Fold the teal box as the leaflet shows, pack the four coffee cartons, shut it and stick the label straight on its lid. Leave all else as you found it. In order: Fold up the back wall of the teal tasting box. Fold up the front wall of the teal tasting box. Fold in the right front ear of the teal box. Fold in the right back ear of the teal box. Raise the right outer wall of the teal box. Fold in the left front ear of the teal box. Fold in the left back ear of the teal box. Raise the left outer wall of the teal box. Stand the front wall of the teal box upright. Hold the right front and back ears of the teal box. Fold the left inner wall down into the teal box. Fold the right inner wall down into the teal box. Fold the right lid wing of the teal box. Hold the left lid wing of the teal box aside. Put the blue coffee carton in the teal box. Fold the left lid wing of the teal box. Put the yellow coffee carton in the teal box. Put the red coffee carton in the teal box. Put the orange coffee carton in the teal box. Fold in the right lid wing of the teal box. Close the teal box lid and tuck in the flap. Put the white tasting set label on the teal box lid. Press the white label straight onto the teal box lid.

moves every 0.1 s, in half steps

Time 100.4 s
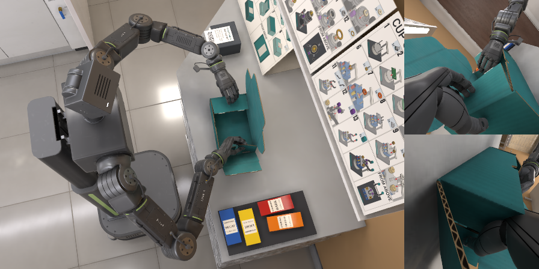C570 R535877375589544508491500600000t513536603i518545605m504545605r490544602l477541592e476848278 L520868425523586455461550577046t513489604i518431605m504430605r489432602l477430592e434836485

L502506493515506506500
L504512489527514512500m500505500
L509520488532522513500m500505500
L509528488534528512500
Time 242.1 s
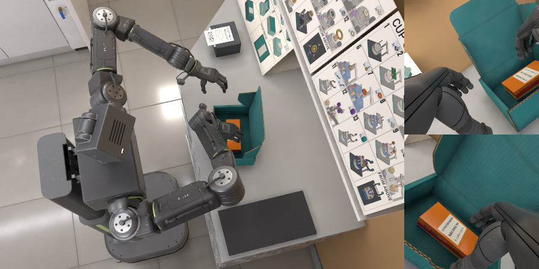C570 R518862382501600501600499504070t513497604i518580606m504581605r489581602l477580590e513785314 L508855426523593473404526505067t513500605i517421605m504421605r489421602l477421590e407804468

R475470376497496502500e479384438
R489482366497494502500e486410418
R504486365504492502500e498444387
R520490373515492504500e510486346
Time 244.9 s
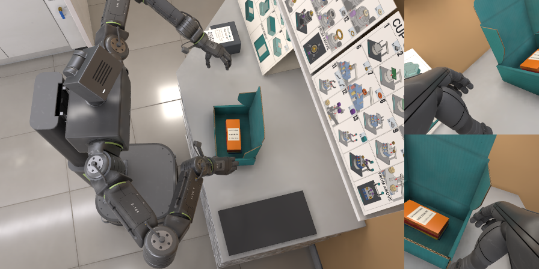C570 R514856356501593537600500498070t513497604i518580606m504581605r489581602l477580590e467790271 L512855454518593469407526524067t513500605i517421605m504421605r489421602l477421590e422804514

hold
hold
hold
hold
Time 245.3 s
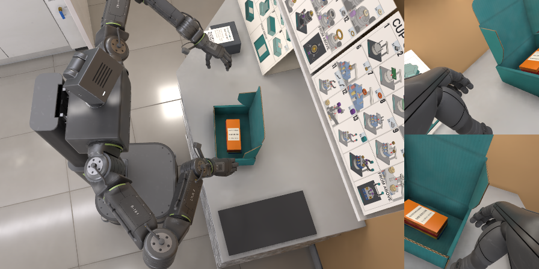C570 R514856355501593538600500498070t513497604i518580606m504581605r489581602l477580590e467790272 L512855453518593469407526525067t513500605i517421605m504421605r489421602l477421590e422804514

hold
hold
hold
R503502500i500501500m500501500 L498494491
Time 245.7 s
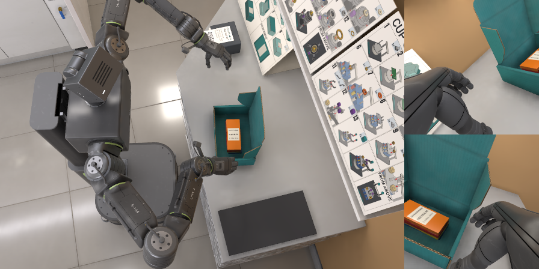C570 R514856356501593537600500498070t513497604i518580606m504581605r489581602l477580590e467790272 L512855453518593469406526524067t513500605i517421605m504421605r489421602l477421590e422804514

R528514511t500498500i500503500m500503500r500502500l500503499 L503476460504498495500
R554528522 L508456427507494490500
R550526520 L514440402511492484500
L517432392510492483500
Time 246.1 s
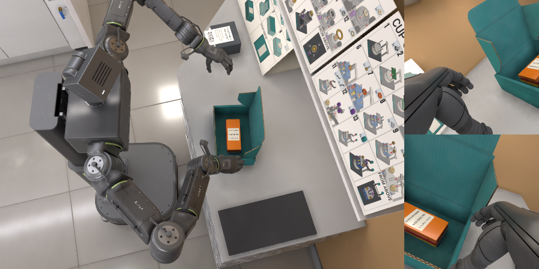C570 R521860358500593537600500498075t513495604i518583606m504583605r489583602l477583589e472791276 L513849444522594473407529523067t513500605i517421605m504421605r489421602l477421590e428808513

R508502501 L515430389510492483500
L512428389511492482500
L512430389511492482500
L514432392510492483500e639536421
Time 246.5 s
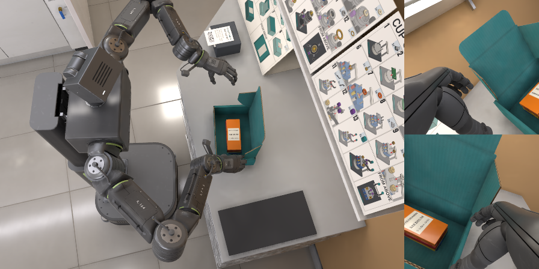C570 R522860359501593537600500498075t513495604i518583606m504583605r489583602l477583588e473791277 L517837425533592480410537521067t513500605i517421605m504421605r489421602l477421590e448818506

L513438398509492486500e633504418
L511444404509492486500e621450425
L512444409508494487500e606380428
L520436413508494487500e588332427
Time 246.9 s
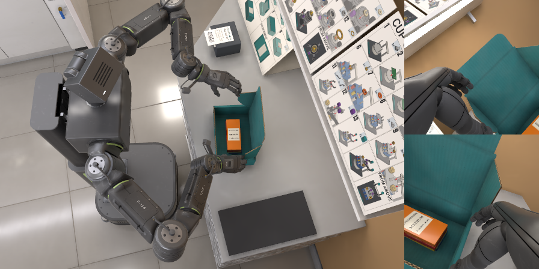C570 R522860359501593537600500498075t513495604i518583606m504583605r489583602l477583588e473791277 L519828410541590486412543519067t513500605i517421605m504421605r489421602l477421590e470812492

L536428421507496490500e564326425
L553422431e539346426
L573426448e518374437
L594436472500500500500e505410454
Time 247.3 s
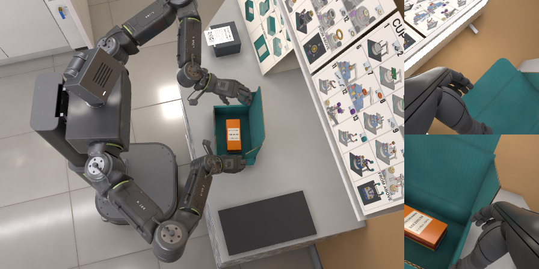C570 R522860358501593537600500498075t513495604i518583606m504583605r489583602l477583588e473791277 L527816396546588491414547519067t513500605i517421605m504421605r489421602l477421590e479784479

L591454495e501450472
L560472503
hold
hold
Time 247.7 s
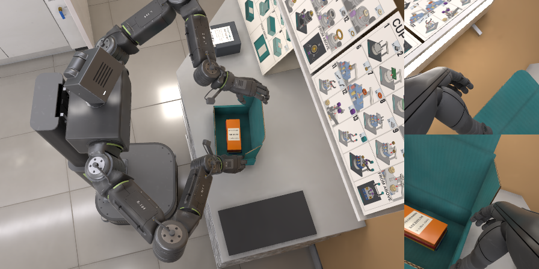C570 R522860359501593537600500498075t513495604i518583606m504583605r489583602l477583588e473791277 L541809393546589491413546519067t513500605i517421605m504421605r489421602l477421590e479777475

hold
hold
hold
hold
L498498504
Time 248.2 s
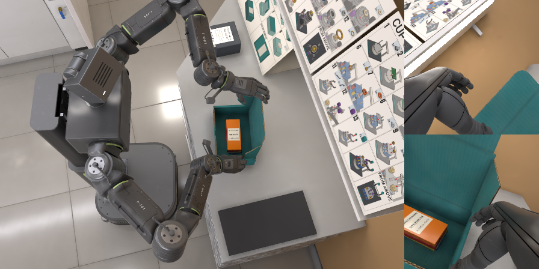C570 R522860358501593537600500498075t513495604i518583606m504583605r489583602l477583588e473791277 L541809394546588491414547519067t513500605i517421605m504421605r489421602l477421590e479777476

hold
hold
hold
R494498485511490492500
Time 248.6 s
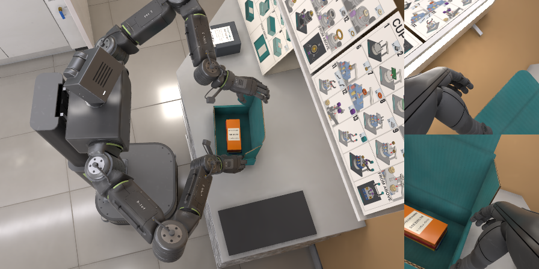C570 R522860359501593538600500498075t513495604i518583606m504583605r489583602l477583588e473791277 L541809394546588490414547519067t513500605i517421605m504421605r489421602l477421590e479778476

R489498468521482484500
R484498455529476478500
R482498453530474477500
R484498452530474477500
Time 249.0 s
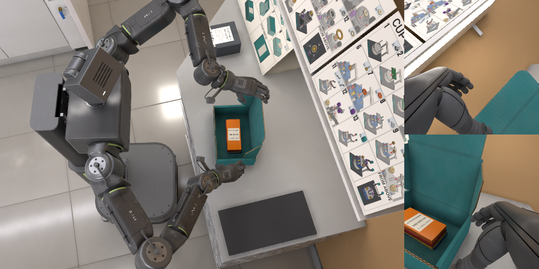C570 R520860352505585553598487512075t513495604i518583606m504583605r489583602l477583588e461798267 L541809394546588490414547519067t513500605i517421605m504421605r489421602l477421590e479778476

R489500456529474478500
R508498471524480482500
R532496489516486488500
R550494510
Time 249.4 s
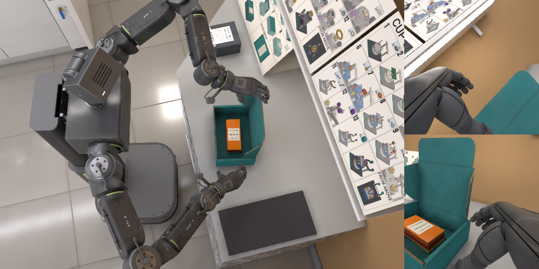C570 R523859347506577564595475520075t513495604i518583606m504583605r489583602l477583588e452803262 L541809394546588491414547519067t513500605i517421605m504421605r489421602l477421590e479778476

R553492528
R526494545502500499500
R496496558
R480496567e534518522
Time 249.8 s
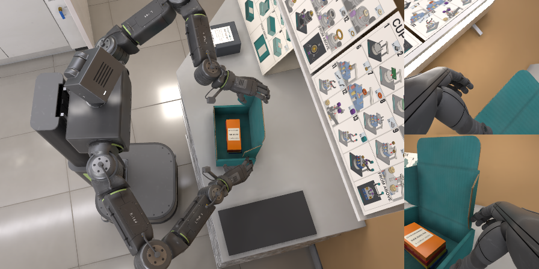C570 R527859355506576565594475521075t513495604i518583606m504583605r489583602l477583588e460804266 L541809394546588491414547519067t513500605i517421605m504421605r489421602l477421590e479778476

R485496566e538518527
R494496549e532512523
R497498522e516504511
R488500481e484496489
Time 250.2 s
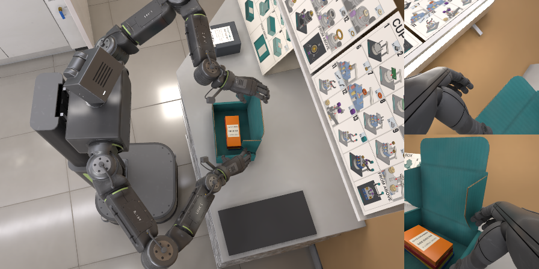C570 R526858362507576565594474521075t513495604i518583606m504583605r489583602l477583588e464806269 L541809394546588490414547519067t513500605i517421605m504421605r489421602l477421590e479778476

R479498451e461488474
R474498445495504504500e458484474
R476502458489508508500e475476484
R485504484481516514500e508464504 Le502502499
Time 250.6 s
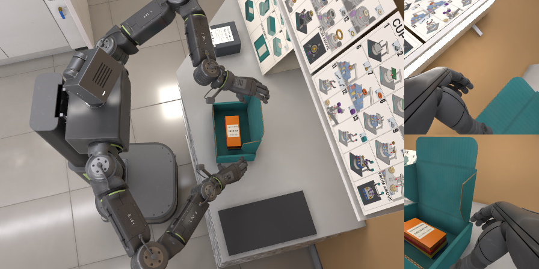C570 R522858354507578562596477518075t513495604i518583606m504583605r489583602l477583588e458804265 L540809394546588491414547519067t513500605i517421605m504421605r489421602l477421590e479778476

R494506505476520518500
R498506517473522520500
R498506521471522522500
R496506521468524521500
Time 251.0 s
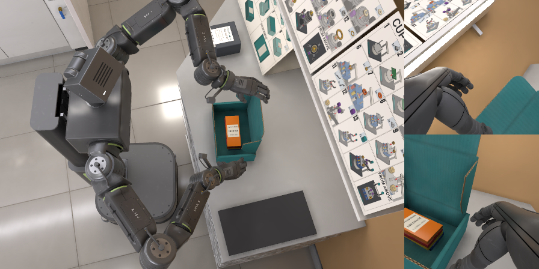C570 R522860355504588548599492508075t513495604i518583606m504583605r489583602l477583588e464797269 L541809394546588491414547519067t513500605i517421605m504421605r489421602l477421590e479778476

R496506518470522520500
R495504514480516513500
R496500508490508507500
hold
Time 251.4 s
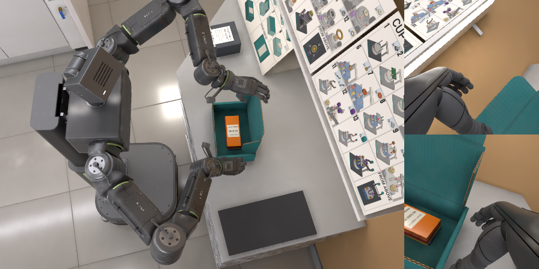C570 R522861357500593538600500499075t513495604i518583606m504583605r489583602l477583588e471793275 L541809394546588490414547519067t513500605i517421605m504421605r489421602l477421590e479778476

hold
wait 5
R497498502
hold
hold
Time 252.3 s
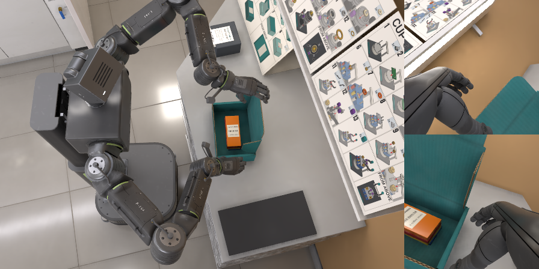C570 R522861357500593538600500499075t513495604i518583606m504583605r489583602l477583588e472792275 L541809394546588490414547519067t513500605i517421605m504421605r489421602l477421590e479778476

R508510517500498500500 L503514508500498500500t500496500i500506500m500506500r500506500l500505502
R516522528500496500500 L511530514t500490500i500511500m500511500r500512500l500511502
R520530533e538510537 L517542520500496500500t500490500i500512500m500512500r500512500l500512501
R516530528499496498500 L520544520t500490500i500510500m500507500r500507500l500504500
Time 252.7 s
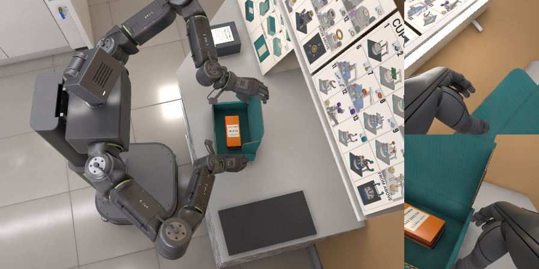C570 R524865361499593538600500501075t513495604i518583606m504583605r489583602l477583588e476794279 L543814396546588491413547517046t513491605i517433605m504432605r489432602l477433592e479780477

R508528517 L520544520500496500500t500492500i500505500m500505500r500505500l500502499
R500524507 L516540518t500497500m500502500l500502500
R496518501500500500500 L510528513t501485497i500509499m500506499
Lt500500499i500501500m500501500r500501500
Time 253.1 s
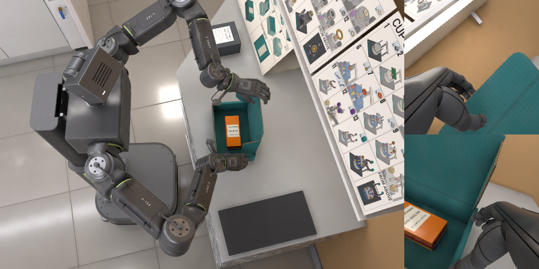C570 R525867362499593538600500502076t514494604i518583606m504583605r489583602l477583588e478795281 L546820398546589492413547516034t513484605i517438605m504436605r489436602l477434592e480785478

Rt498502501 Lt500489498i500506499m500504499
Lt499505501i500496500m500499500
Rt497502500 L498500501
Ri500499500 Lt500502501i500501501m500501501r500503500l500502500
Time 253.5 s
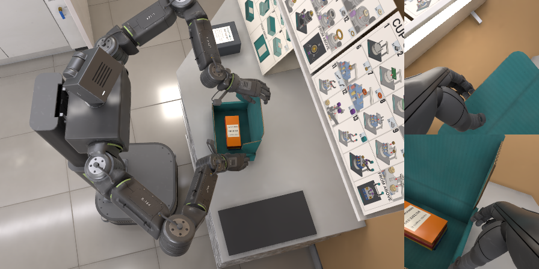C570 R525867362498593538600501502076t514495605i518584605m504583605r489583602l477583588e478794281 L546821399546588492413547516031t512482604i517438605m504438605r489436602l477435592e480785478

Rt498503500i500498500m500499500 Lt500496500m500504500r500505500l500504500
Rt498509502i500495501m500497501 Li500505500m500504500r500505500
Rt498510502m500497500 Lt500495500i500506500m500505500r500505500l500504500
Rt498508501m500499500 Lt500496500i500506500m500504500r500505500l500504500
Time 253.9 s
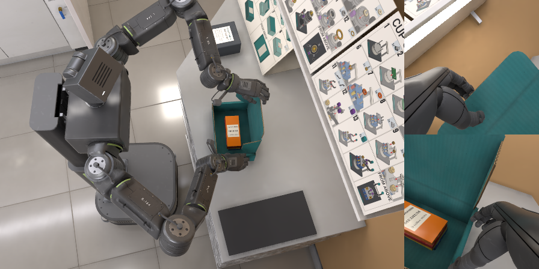C570 R525867362498593538600501502074t515495605i518583605m504581605r489583602l477583588e478794281 L546821399546588492413547516021t513477604i517444606m504443605r489442602l477439592e480785478

Rt498506501i500496501 Lt500496500i500506500m500504500r500505500l500504500
Lt500496500i500506500m500505500r500505500l500505500
Rt498504500i499498500 Lt500496500i500506500r500505500l500505500
Rt498503500m500501500 Lt500496500i500506500m500505500r500505500l500505500
